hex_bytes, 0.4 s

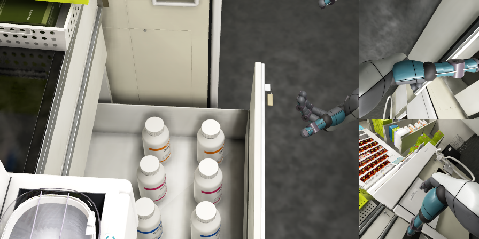R 303 1021 1120, -97 3 -25, -25 -10 96, 119, tips 21 -14 152, 30 130 154, 6 130 155. L 254 1184 879, -87 1 50, -1 -100 1, 28, tips 145 1 80, 29 -45 132, 7 -50 135. Camera 1666, -2 82 57, 100 3 0

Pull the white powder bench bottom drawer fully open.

8008008018008008000008008008008008008008008008008018008008008008009618008008008026F28C17F86B38E4
